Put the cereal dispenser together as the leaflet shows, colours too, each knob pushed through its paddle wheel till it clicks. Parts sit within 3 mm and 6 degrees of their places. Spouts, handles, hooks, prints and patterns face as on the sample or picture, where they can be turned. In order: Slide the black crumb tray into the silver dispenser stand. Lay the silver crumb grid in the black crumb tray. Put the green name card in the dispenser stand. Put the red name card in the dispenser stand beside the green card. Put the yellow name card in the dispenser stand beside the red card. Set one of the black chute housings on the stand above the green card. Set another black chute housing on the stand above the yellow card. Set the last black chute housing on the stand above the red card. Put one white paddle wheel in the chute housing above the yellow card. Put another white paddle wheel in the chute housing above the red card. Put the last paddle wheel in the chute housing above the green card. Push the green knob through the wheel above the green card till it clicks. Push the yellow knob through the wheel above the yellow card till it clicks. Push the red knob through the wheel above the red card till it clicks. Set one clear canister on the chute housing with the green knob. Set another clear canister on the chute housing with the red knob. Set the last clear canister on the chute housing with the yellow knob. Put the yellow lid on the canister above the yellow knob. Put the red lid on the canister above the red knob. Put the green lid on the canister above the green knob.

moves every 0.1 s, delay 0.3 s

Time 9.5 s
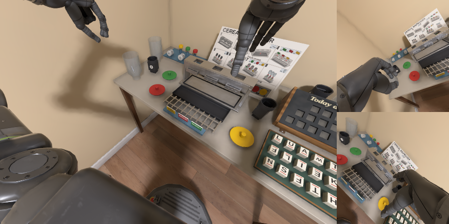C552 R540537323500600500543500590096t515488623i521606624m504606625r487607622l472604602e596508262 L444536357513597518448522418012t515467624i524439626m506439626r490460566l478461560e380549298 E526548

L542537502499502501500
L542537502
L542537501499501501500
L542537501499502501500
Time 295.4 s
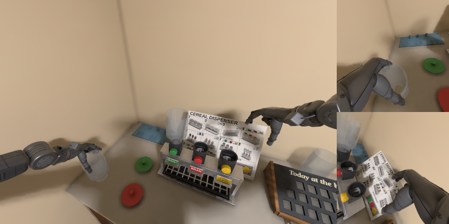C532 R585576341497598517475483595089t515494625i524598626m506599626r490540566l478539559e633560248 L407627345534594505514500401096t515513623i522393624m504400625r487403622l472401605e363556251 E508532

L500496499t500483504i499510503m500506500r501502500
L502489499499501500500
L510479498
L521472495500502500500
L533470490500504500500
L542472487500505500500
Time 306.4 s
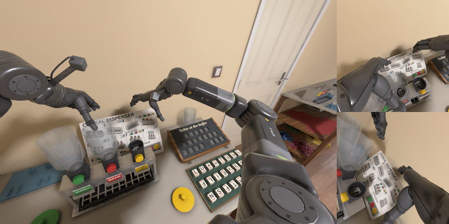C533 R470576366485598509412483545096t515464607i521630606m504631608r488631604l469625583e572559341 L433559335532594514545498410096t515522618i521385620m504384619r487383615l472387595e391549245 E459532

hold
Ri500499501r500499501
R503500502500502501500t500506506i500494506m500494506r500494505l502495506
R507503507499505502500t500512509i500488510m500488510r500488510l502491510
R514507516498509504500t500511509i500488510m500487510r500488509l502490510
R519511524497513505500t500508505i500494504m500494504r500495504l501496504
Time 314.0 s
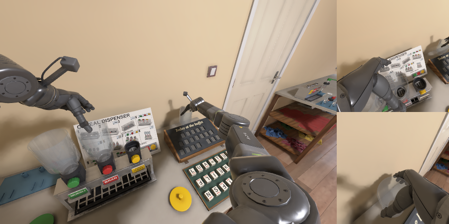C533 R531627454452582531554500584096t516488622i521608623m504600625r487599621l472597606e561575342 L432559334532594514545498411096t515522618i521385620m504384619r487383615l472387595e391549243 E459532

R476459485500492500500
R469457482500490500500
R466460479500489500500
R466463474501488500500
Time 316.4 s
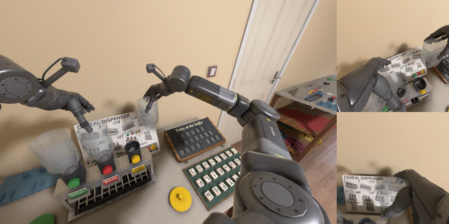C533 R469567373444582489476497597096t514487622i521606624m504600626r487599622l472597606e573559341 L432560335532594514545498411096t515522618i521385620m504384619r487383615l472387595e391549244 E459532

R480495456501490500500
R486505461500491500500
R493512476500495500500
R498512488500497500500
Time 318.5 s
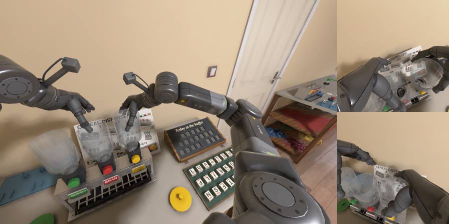C533 R456568345447582477455496589096t516490623i521605624m504600626r487599622l472597606e565561344 L432560335532594514545498411096t515522618i521385620m504384619r487383615l472387595e391549244 E459532

R500504498
hold
Rt497508501i500489503m500491500r501496501
hold
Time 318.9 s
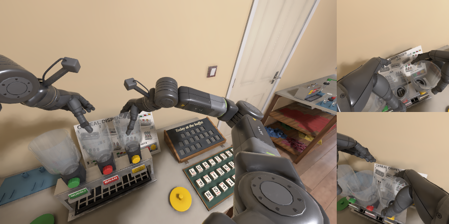C533 R456572345447582477454496589096t515490623i521605624m504600626r487599622l472597606e567562343 L432560335532594514545498411096t515522618i521385620m504384619r487383615l472387595e391549244 E459532

hold
Li500499498
Lt500498501i499501500m500511502r500504502l500500501
Lt500495503i497504501m500543496r500528504l500512508
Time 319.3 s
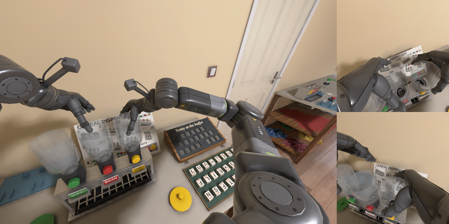C533 R456572345447582477454496589096t514490623i521605624m504601626r487599622l472597606e567562343 L432560335532594514545498411096t515522618i521385620m504384619r487383615l472387595e391549244 E459532

Rt499507501r501497501 Lt500492505i496506502m501562477r501566485l503547510
Lt500491504i496504501m502555456r502567460l506569487
Lm502529461r502541453l506556459
Lt500497501i499498499m501509478r502512467l503525458
Lr501502486
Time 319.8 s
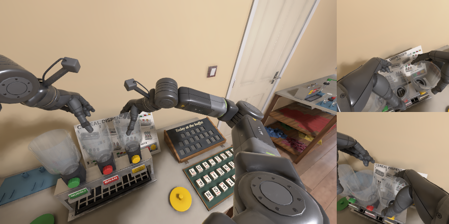C533 R456572345447582477454496589096t514490623i521605624m504601626r488599622l472597606e567562343 L432560335532594514545498411093t515518620i518393623m504428614r487419618l473406605e391549244 E459532

Ll500500493
Lr500500498l500499497
R500499499t499506501i499491503m500492500r500498500l500501500 Lt500492502i500502501l500500498
R500500499t500502500i500496501m500497500r500499500 Lt500487502i500508501r500500499
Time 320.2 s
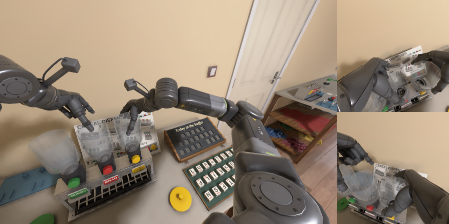C533 R456572345447582477455496589096t515490623i522605624m504601626r488600622l472597606e567562343 L432560335532594514545498411070t515512623i515398625m506457575r490460568l479461562e391549244 E459532

Rt500499500i500499500m500501500r500501500 Lt500484501i500511500
R500500498t500499500i500499500m500501500 Lt500488500i500511500
Rt500499500i500502499m500502500r500502500l500501499 Lt500490500i500510500
Rt500499500i500503498m500502500r500503500l500502499 L503499495t500489500i500512500
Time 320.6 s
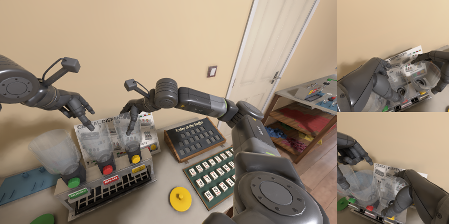C533 R456573345447582477454496589096t515489622i522606624m504601626r487600622l472598606e567563343 L432560335532594514545498411053t515500625i515406626m506457574r490460566l478461560e391549244 E459532

Rt500495499i500505496m500505499r500505499l500505498 L508499491500501500500t500488500i500510500
R500495498t500490495i500511493m500510496r500511496l500510494 L515500483500502500500t500490500i500510500e496499495
R500489498t500490495i500513492m500512494r500512494l500513491e498494501 L523500475500503500500t500490499i500510499m500500499r500500499l501500499
R500479498t500495496i499508495m500508495r500509495 L530501467501503499500t500502500i500502500m501500500r500499500l501500500
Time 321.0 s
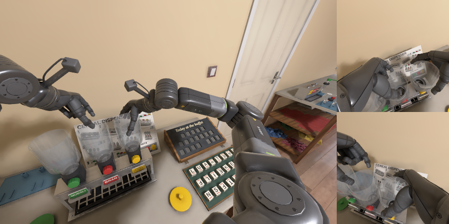C533 R456573345447582477454496589096t515486622i522609621m504605625r487604622l472601604e567563343 L433560333532594514545498411032t515486625i516420626m506457574r490460566l478461560e391549243 E459532

R501472499t500500499i499502499r500505497 L535501463501504499500t500501500i500502500m500500501
R509478507502500500500i500498502 L537504462500504499500t500501500i499499500m500500501
R520488516505499501500i500496503 L539505463500505499500
R530503524506499502500i500496503 L540513469499505499500
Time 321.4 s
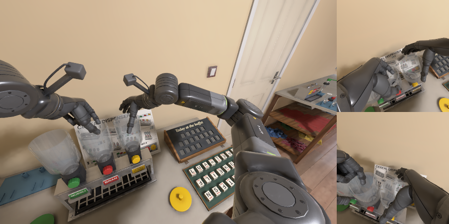C533 R456568345447582477455496589096t515477618i521621614m504616620r487615616l472611597e566561344 L443561324533593514542499409024t515481624i516427625m507457574r490460566l479461560e389549241 E459532

R535513527507498503500 L540522475499506499500
R535519528507498503500 L536532485500507499500
R534520529507498503500 L531538493501507499500
R534520528507499503500 L527543499500506499500e509523510
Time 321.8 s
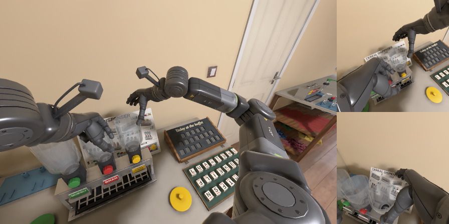C533 R467566355445582482453488588096t515478617i521617618m504616619r487617616l472612597e578559338 L461566310535593511535498406024t515480624i515427625m506457575r490459566l479461560e390552243 E459532

R534520528507499503500 L526544503500506499500
R531517526507499502500 L526545504500506499500
R527514522506499502500 L526544504501506499500
R519510516504499501500 L526545504501506499500
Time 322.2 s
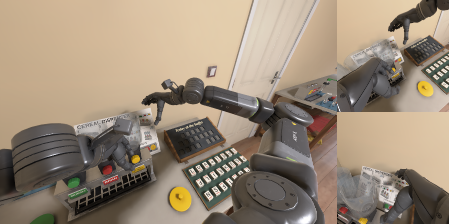C533 R481574367442581489452477585096t515478617i521616618m504616619r487617616l472612597e594555326 L473583309537592508526498404024t515480624i515427625m506457575r490459566l479461560e393561247 E459532

R512507510503500501500 L526544504501506499500
R505503504 L525544505501506499500
L525544505501506499500e517525506
L526545504500506499500e518524506
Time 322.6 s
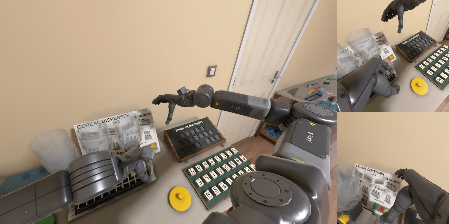C533 R488579374441580493451471582096t515478617i521616618m504616619r487617616l472612597e598552321 L482599311539592506519498402024t515480624i515427625m506457575r490459566l479461560e397571249 E459532

L526544504500506499500e520525505
L527545504501506499500
L526544505501506499500e525537498
L526545504501506499500e529544493
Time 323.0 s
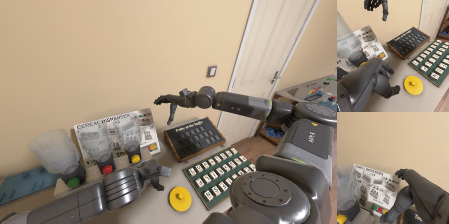C533 R490580375440580494452470582096t515478617i521616618m504616619r487617616l472612597e599551321 L495620313540591502509498400024t515480624i515427625m506457575r490459566l479461560e406584252 E459532

L525543504501506499500e531543490
L523540504501505499500e531539488
L520535504501504499500e528530490
L515525502501503499500e520518495
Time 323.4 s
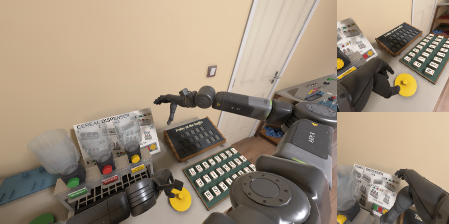C533 R489579375440580494452470582096t515478617i521616618m504616619r487617616l472612597e599551320 L504636315541591500501499400024t515480624i515427625m506457575r490459566l479461560e414596251 E459532

L509515501501502500500
L503506500500501500500
L500502500
hold
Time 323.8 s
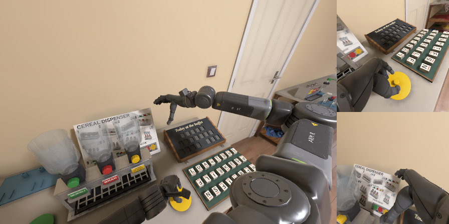C533 R489579375440580494452470582096t515478617i521616618m504616619r487617616l472612597e598551321 L512649317542591498495500400024t515480624i515427625m506457575r490459566l479461560e424608247 E459532

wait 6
R497500499 L499499500
hold
R498500499500499500500
L499499500
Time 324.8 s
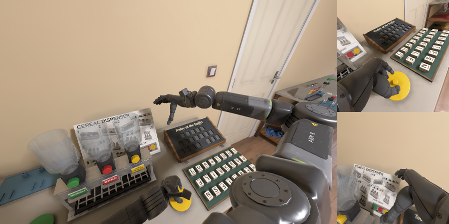C533 R489579375440580494452470582096t515478617i521616618m504616619r487617616l472612597e599551321 L512651317542591497495500400024t515480624i515427625m506457575r490459566l479461560e425608248 E459532

hold
hold
L500502499t500495500i500505500e504504497
L500507499e506509494
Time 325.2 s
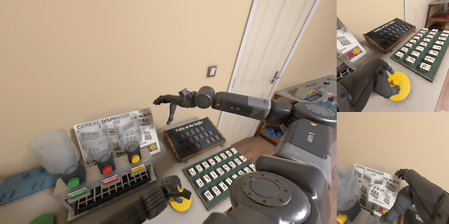C533 R489580375440580493451470582096t515478617i521616618m504616619r487617616l472612597e598551321 L512651317542591497495500400024t515480624i515427625m506457575r490459566l479461560e425608248 E459532

L499513500t500495500i500505500e509514490
L499516500t500496500i500505500
R498498499 L499514499t500496500i500505500
L500510499t500496500i500505500
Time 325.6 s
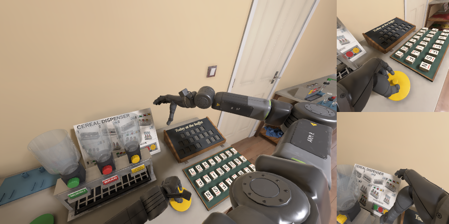C533 R489580375440580493451470582096t515478617i521616618m504616619r487617616l472612597e598551321 L512653317542591497495500400017t515476624i515431625m506457575r490459566l479461560e427611245 E459532

L499505500t500496500i501505500
Lt500496500i501505500
Lt500496500i501506500
Lt500498499i500503499
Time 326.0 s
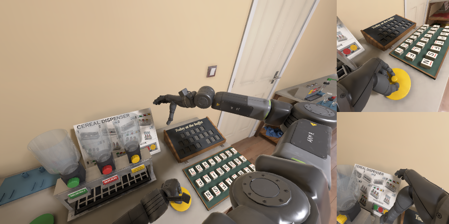C533 R489580375440580493451470582096t515478617i521616618m504616619r487617616l472612597e598551321 L512658317542591497495500400010t515472624i515436626m506457575r490459566l479461560e428614244 E459532

Lt500494498i500507497m500500498r500500498l500500498
Lt500489497i501510496m500500497r500500497l500500497
Lt501488497i502510497m500500497r500500497
Lm500500497r500500497l501500497
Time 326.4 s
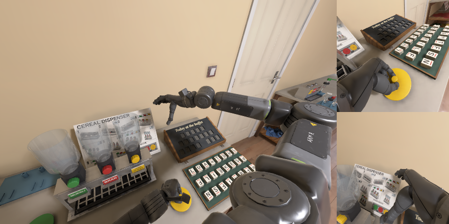C533 R489580375440580493451470582096t515478617i521616618m504616619r487617616l472612597e598551321 L512658317542591497495500400007t515470624i515439625m506457574r490459566l479461559e429614244 E459532

Li502510497m500500497r500500497
Lm500500497r500500497l501499498
Lm500500497r500500497l500500498
L500496499
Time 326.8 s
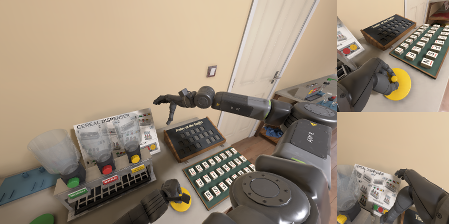C533 R489580375440580493451470582096t515478617i521616618m504616619r487617616l472612597e598551321 L512658317542591497495500400006t515469624i516439625m506456570r490460562l479461556e429614244 E459532

L499491499m500500497r500499497l500500498
L498480500
L495469502m500500497l500499498
L492458504m500500497r499499498
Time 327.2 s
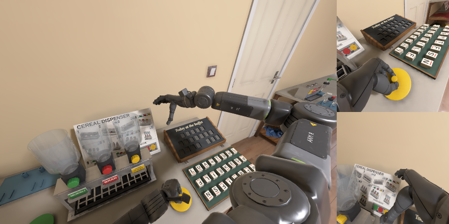C533 R489580375440580493451470582096t515478617i521616618m504616619r487617616l472612597e598551321 L512657317542591497495500400006t515469624i516439625m507456567r491459559l479461553e428613244 E459532

L488452506e487479514
L486448507e482468520
L485447507m500499499r500499499l500499500e479459523
L485447507e477449524
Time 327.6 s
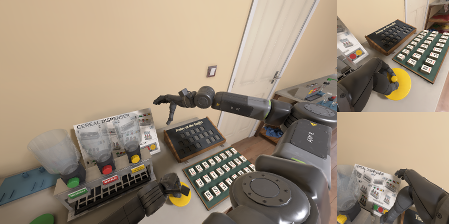C533 R489580375440580493451470582096t515478617i521616618m504616619r487617616l472612597e598551321 L509642319542591498495500400006t515469624i516439625m507456563r490458556l479460551e424608247 E459532

L485447507e477441522
L485447507e480439518
L485447506e482435514
L485447506e485436509
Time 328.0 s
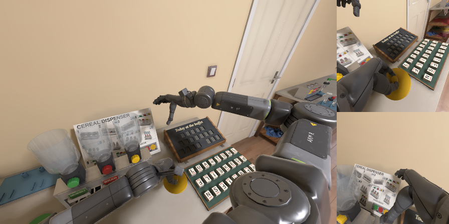C533 R489580375440580493451470582096t515478617i521616618m504616619r487617616l472612597e598551321 L504621322542591498495500400007t515469624i516439625m507455562r490457556l478459551e415588256 E459532

L485447507e489435505
L486446507e493435501
L485447507e495438497
L485446507e497444493
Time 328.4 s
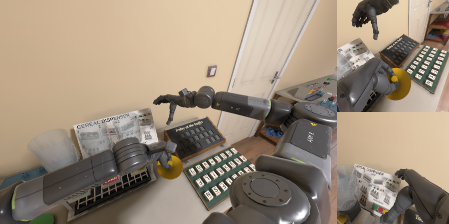C533 R489580375440580493451470582096t515478617i521616618m504616619r487617616l472612597e598551321 L498600325542591498495500400007t515469624i516439625m507455562r490457556l478459551e408563260 E459532

L485447506e500449491
L485446507t503489497e502457491
L485447506
L483448508
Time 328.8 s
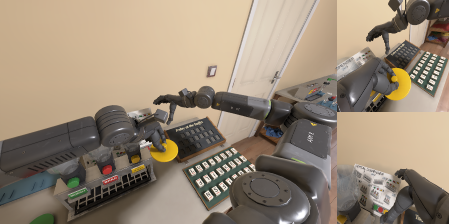C533 R489580375440580493451470582096t515478617i521616618m504616619r487617616l472612597e598551321 L493581328542591498495500400007t515469624i516439625m507455562r490457556l478459551e406545258 E459532

L478452511
L469462515
L461475520
L455490523e496506499
